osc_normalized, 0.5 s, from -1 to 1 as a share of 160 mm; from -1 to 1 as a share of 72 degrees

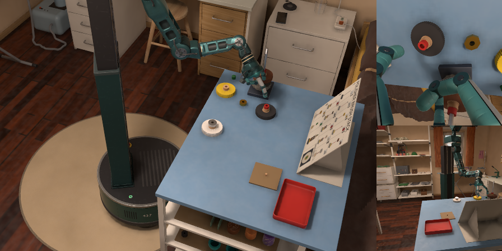R 569 -114 128, 29 -6 -95, -30 94 -15, 95, tips 0 -71 152, -18 -11 99, -65 38 153. Base. Camera 2 -1736 1545, 10 70 -70, 99 -14 1

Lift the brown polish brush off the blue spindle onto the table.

[-0.270, 0.558, 0.132, 0.003, -0.001, 0.129, -0.28, 0.000, 0.000, 0.000, 0.000, 0.000, 0.000, 0.000, 0.000, 0.000, 0.000, 0.000, 0.000]
